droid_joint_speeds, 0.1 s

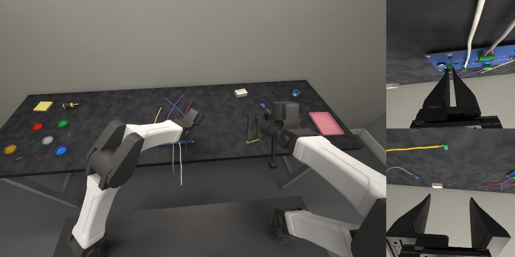R joints -1 -19 137 11 90 0, 400 -303 960, 78 0 -63, 1 100 1, 75. L joints 42 41 87 16 120 33, 491 -9 840, 70 3 -71, -1 100 3, 7. Head -5 52. Camera 29 -6 1499, 61 -5 -79, -9 -100 0

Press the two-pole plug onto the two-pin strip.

[0.00, 0.00, 0.00, 0.00, 0.00, 0.00, 0.00, 0.01, 0.03, 0.00, 0.00, 0.01, -0.01, 1.00, 0.00, 0.00]
